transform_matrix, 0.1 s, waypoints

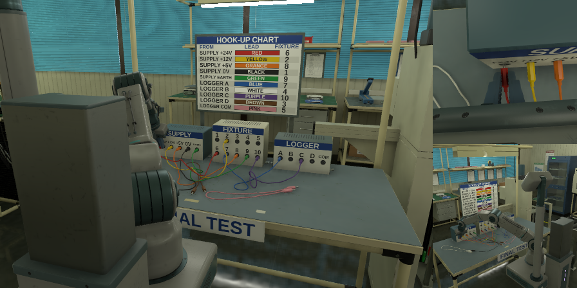R 753 305 60, 49 -1 -87, -2 -100 0, 10. Base. Camera -499 -311 466, 93 26 -28, 27 -96 0
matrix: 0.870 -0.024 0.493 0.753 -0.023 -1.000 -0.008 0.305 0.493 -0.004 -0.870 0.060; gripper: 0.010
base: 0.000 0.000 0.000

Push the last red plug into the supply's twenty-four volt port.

matrix: 0.863 -0.026 0.505 0.763 -0.024 -1.000 -0.010 0.304 0.505 -0.003 -0.863 0.061; gripper: 0.000
